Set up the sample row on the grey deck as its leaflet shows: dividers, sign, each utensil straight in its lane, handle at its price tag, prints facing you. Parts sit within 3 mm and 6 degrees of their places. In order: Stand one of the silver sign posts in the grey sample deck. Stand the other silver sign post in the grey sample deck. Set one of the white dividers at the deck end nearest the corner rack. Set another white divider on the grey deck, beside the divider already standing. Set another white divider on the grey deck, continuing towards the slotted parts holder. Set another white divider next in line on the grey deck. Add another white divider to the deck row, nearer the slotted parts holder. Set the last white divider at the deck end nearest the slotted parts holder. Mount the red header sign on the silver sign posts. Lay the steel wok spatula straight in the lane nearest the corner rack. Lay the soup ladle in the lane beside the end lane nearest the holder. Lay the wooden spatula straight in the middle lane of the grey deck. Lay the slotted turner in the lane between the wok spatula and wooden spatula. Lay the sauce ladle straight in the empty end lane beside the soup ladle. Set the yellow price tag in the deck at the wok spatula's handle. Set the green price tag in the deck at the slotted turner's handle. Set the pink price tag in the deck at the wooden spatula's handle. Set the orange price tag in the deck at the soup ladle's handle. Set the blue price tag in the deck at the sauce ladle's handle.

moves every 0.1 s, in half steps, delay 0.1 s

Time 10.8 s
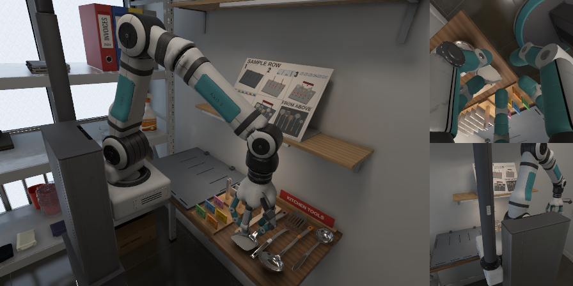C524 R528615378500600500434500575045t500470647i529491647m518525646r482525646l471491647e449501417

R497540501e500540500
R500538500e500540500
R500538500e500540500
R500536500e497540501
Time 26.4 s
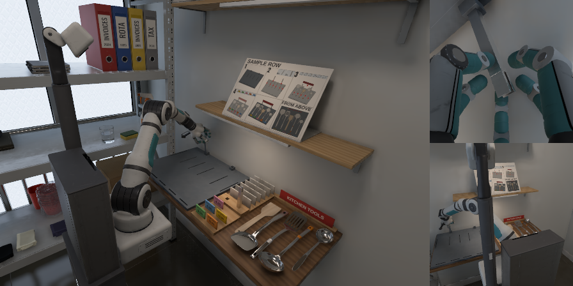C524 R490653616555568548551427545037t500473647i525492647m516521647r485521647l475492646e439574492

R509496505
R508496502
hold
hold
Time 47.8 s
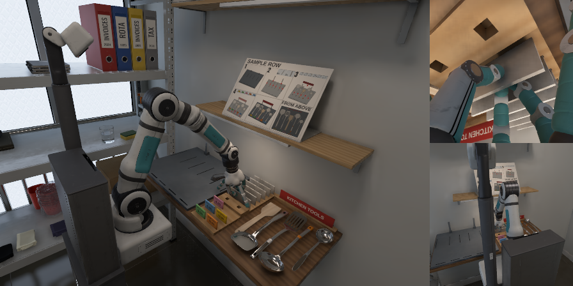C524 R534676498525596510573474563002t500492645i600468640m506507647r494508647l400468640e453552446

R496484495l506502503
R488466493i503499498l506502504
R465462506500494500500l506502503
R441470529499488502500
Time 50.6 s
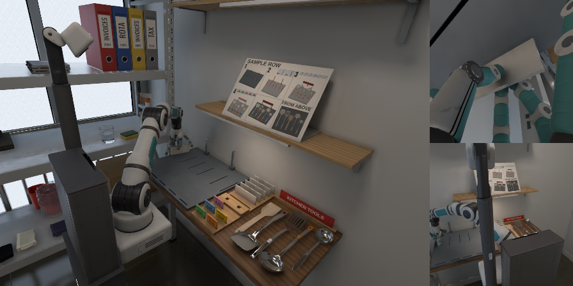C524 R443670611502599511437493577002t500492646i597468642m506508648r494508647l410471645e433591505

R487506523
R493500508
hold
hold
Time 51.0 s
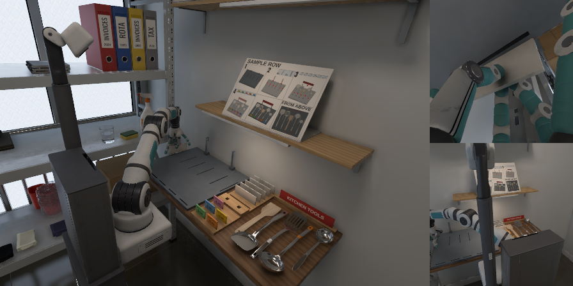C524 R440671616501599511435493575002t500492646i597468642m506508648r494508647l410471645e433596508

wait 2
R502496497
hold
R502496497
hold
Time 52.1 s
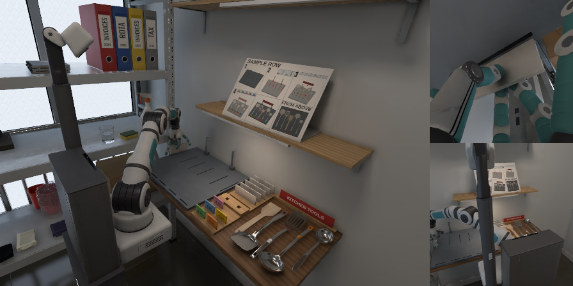C524 R441672615503598519434488574002t500493645i598468642m506508648r494508647l410471645e433588503

R500520500498500503500
R501518498494500506500t501511493m493492494r508490492
R502508497t500504498i501500500m498497498r503496498
Rt500499500m499500500r499500500
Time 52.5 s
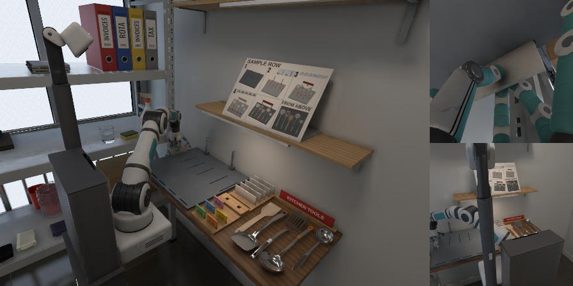C524 R441676615501598518434488574003t500493645i598468642m506508648r494509647l410471645e433591505

Rm500500499r499500500
R501502498t500499500m500500499r499500500
Ri499500501m500501499r500500499
Rt500497499i500500501m501503499r499502499l498499499
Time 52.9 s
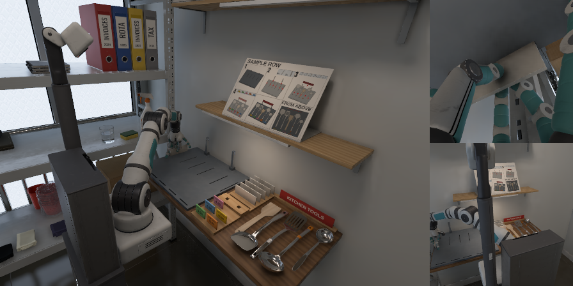C524 R442677615501598517434488574007t500490646i598469641m507510648r493510647l410471645e434591505

Rt500493499i505498496m504505499r497504499l491497495
Rt500493500i510497492m503504499l485495491
Rt500496501i508497494l485495490
Ri508497494m500501500l488496491
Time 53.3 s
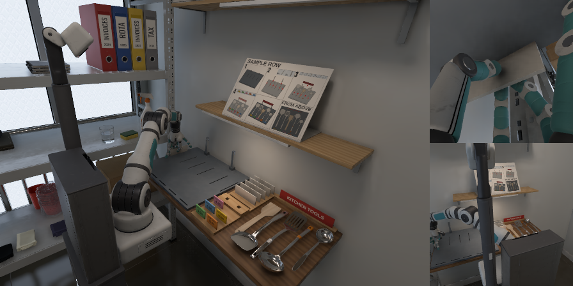C524 R442677615501598517434488574017t500484646i601467639m510514646r490513646l400468639e434591505

Ri510497491l491497493
Ri507498494l494498495
Ri506498494l497499497
Ri504499496
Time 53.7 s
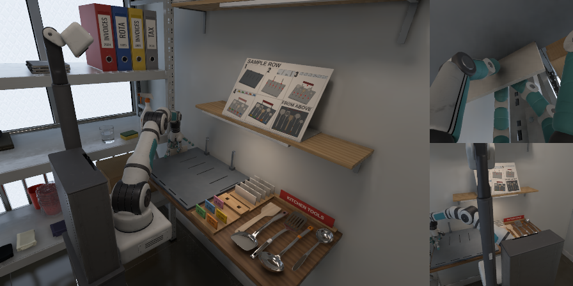C524 R441677615501598517434488574018t500483646i608465633m510514646r490514646l388464630e434591505

R499494497i504499496l497499497
R495476493506500494500l496499496
R491456488512500486500i504498496
R494444478517502482500l496499496
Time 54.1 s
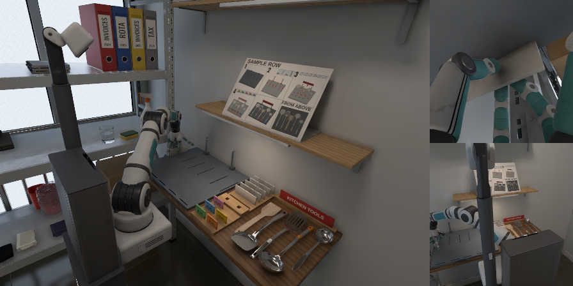C524 R441674615504598520434487574018t500483646i610465632m510514646r490514646l390465632e432585501

R504446468516508484500i504498496
R532466447509520491500i503499497
R560490426505532498500
R578500413503538502500i501500499l496498496
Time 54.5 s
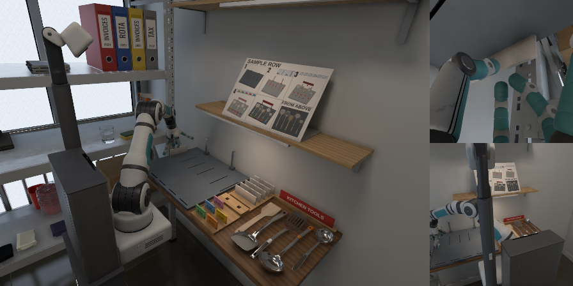C524 R445665606515595528441486579018t500483646i612463630m510514646r490514646l390465632e432572490

R580500409503540504500
R577500410503540504500l497499497
R577500410501538503500l500500499
R577500410501538503500
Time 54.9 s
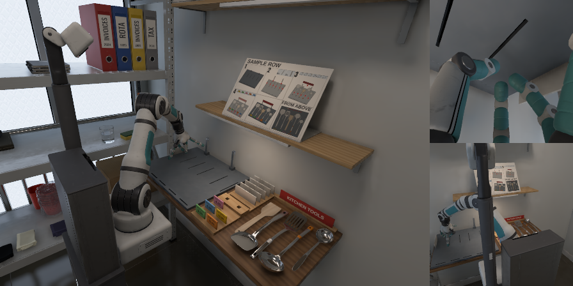C524 R463666587521594525467482593018t500483646i612464630m510514646r490514646l387463629e436563478

R577500410503540504500l498499498
R577500410503540504500
R579500411501538503500
R575500414501538503500l499500499
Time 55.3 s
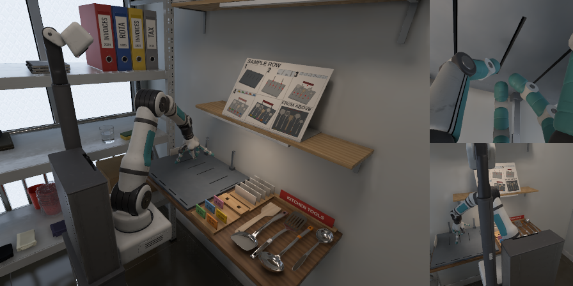C524 R480666568525595521495480598018t500483646i612464630m510514646r490514646l387463629e440557468

R570500420501536503500
R566498427503530504500
R563498432503526502500
R561500436503524502500
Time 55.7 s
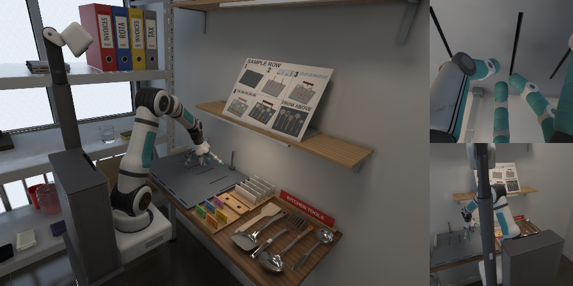C524 R493667553526595516518479596018t500483646i612464630m510514646r490514646l387463629e442555462

R561500436503522504500
R561500436504522505500
R561498436505524503500
R561498436503524502500
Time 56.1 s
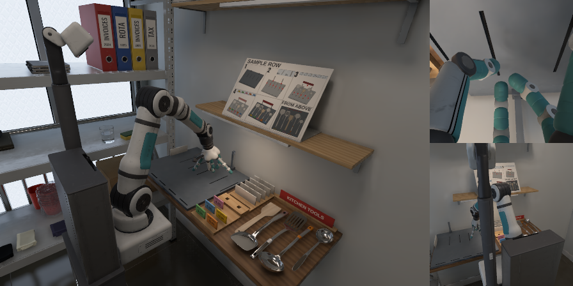C524 R507667539526595515535476591018t500483646i612464630m510514646r490514646l387463629e445553456

R561498436503522504500
R561498436503522504500
R561500436503524502500
R560500437505524503500
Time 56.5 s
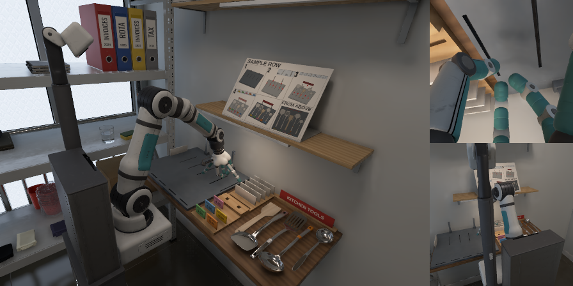C524 R520667526526596513551475583018t500483646i612464630m510514646r490514646l387463629e448552452

R561498436505524503500
R561498436503524504500
R557500438503522504500
R547500448503518502500
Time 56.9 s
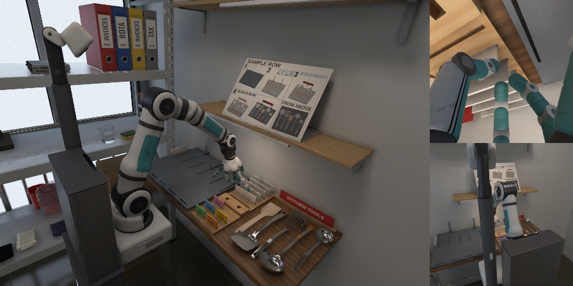C524 R535667511525596511567475570018t500483646i612464630m510514646r490514646l387463629e453553449

R536500460502514501500
R520498477
R505498491500502500500
hold
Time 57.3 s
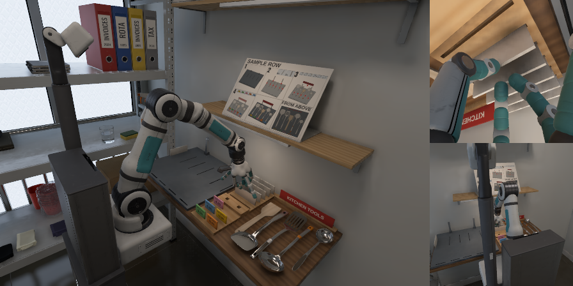C524 R542668504525596510573474564018t500483646i612464630m510514646r490514646l387463629e455553448

hold
hold
hold
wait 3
R498518499
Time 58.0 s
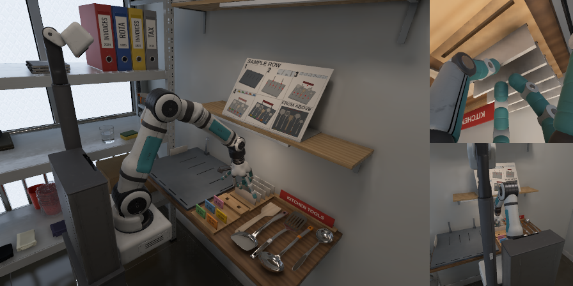C524 R542667504525596510573474564018t500483646i612464630m510514646r490514646l387463629e455553448

R500536500
R500540500
R498534499
R499518497
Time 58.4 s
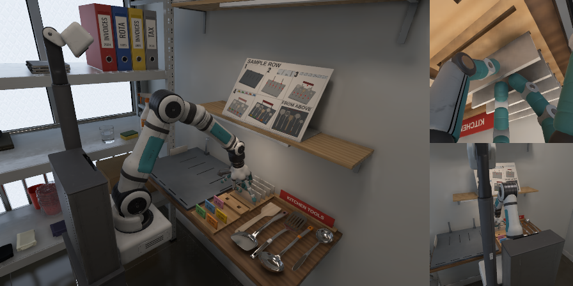C524 R542675504525596510573474564018t500483646i612464630m510514646r490514646l387463629e459555450

R499506497
hold
Rt500501500m499499500r501499500
Rt500504500m497496500r503497500
hold
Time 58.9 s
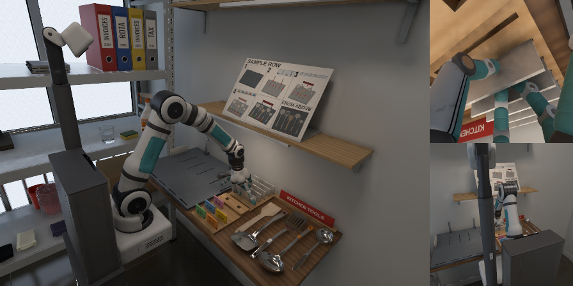C524 R542676504525596510573474564017t500484646i612464630m510514647r490513646l387463629e459555450

Rt500504500m497496500r503496500
Rt500504500m497495500r503496500
Rt500504500r503496500
Rt500504500m496495500r503495500
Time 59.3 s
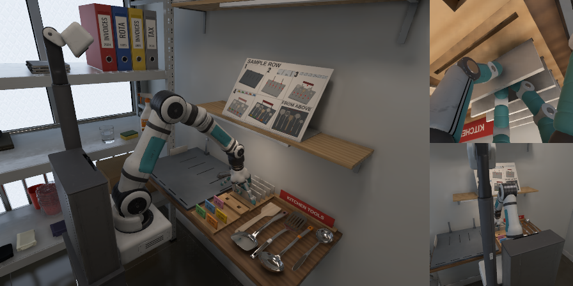C524 R542676504525596510573474564007t500489646i612464630m507509647r493510647l387463629e459555450

Rt500499500m497496501r504495501
Rt500506497i500500499m495494496r504495496l502500502
Rt500512492i497501502m492490491r508491491l505502505
Rt500517489i495502505m490488488r510488488l506502505
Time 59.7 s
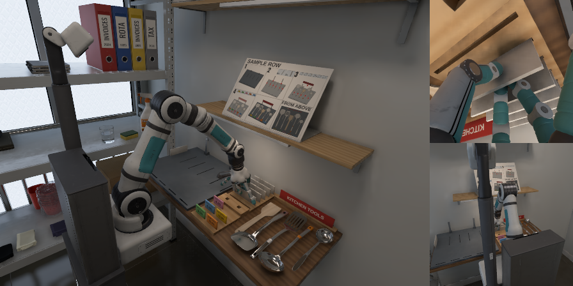C524 R542676504525596510573474564003t500490647i610464632m506507649r493507648l388463630e459555450

Rt500515490i495502504l507502506
Rt500515491i496501503m490487490l506502505
Ri495501503l506502505
Ri494502504l505502504
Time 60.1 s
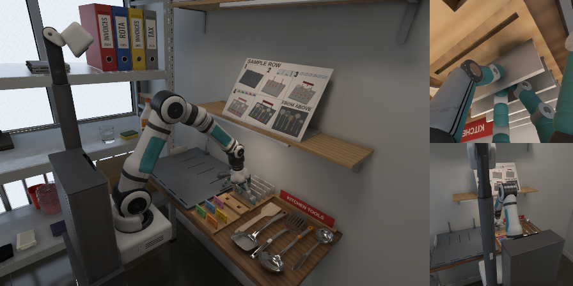C524 R542676504525596510573474564002t500492646i603467637m506507647r494507647l395466637e459555450

R499494497i494502504
R494478494i494502504l502501501
R484464496500498500500
R460464510500490500500
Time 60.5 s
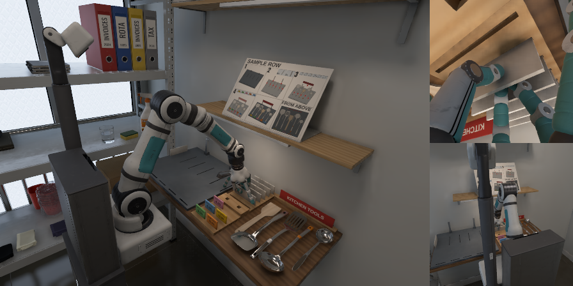C524 R541674504525596510573474564002t500492646i596469642m506507647r494507647l400468640e456554449

R438474529497478501500l504501502
R422484553495468502500l505501503
R417492571494460503500l506502503
R414496576493456505500
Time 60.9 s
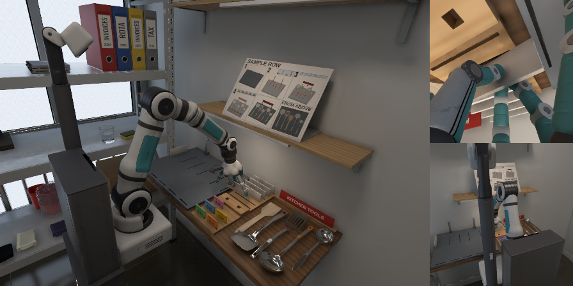C524 R529669511523597512563476574002t500492646i594469643m506507647r494507647l403469642e451552448

R414496576495456504500l504501502
R414496576495458504500l504501502
R414496576495458504500
R416496577495456504500
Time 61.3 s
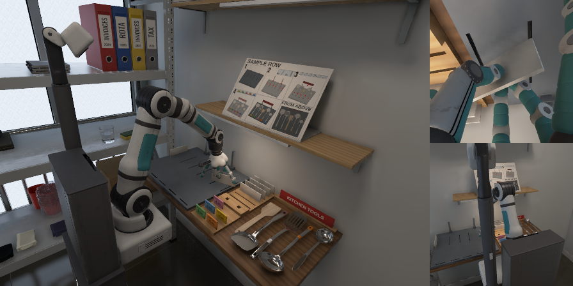C524 R508668530516598513533482593002t500492646i594469643m506507647r494507647l409471645e446552454

R418496578495456504500
R422498583496456503500
R427500585496456503500
R432500590497454501500
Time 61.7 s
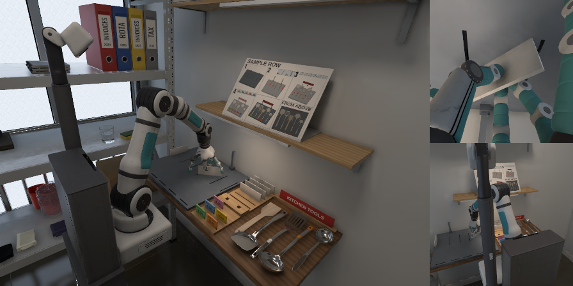C524 R490668548510599513500487599002t500492646i594469643m506507647r494507647l411471645e444555463

R435500592498454499500
R435500592498454499500
R434500594497456501500
R436500595497456501500
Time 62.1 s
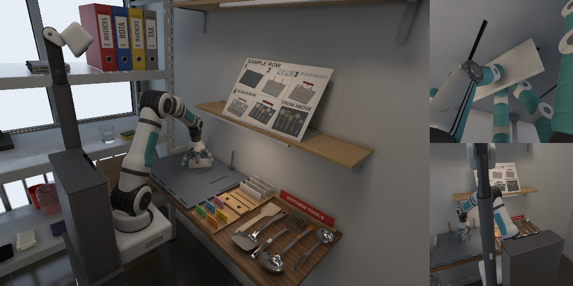C524 R476669569505599513467490594002t500492646i594469643m506507647r494507647l411471645e443562476

R438500591498456499500
R444500581498460499500
R453500568500468500500
R467506550500480500500
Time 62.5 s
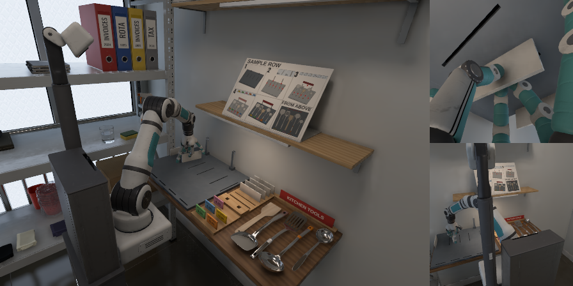C524 R464669586503599511442492581002t500492646i594469643m506507647r494507647l411471645e441570486

R479508534
R489506517502498501500
hold
hold
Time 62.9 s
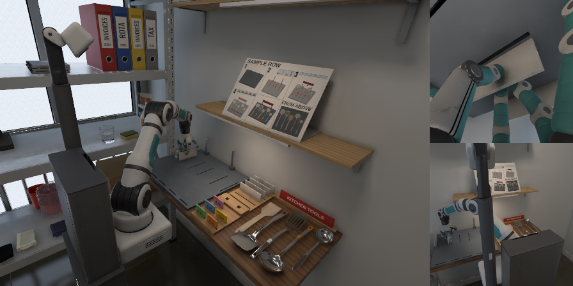C524 R459671595501599511435492575002t500492646i594469643m506507647r494507647l411471645e440576493

hold
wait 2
R501496498t500515490m490488491r510488491
hold
hold
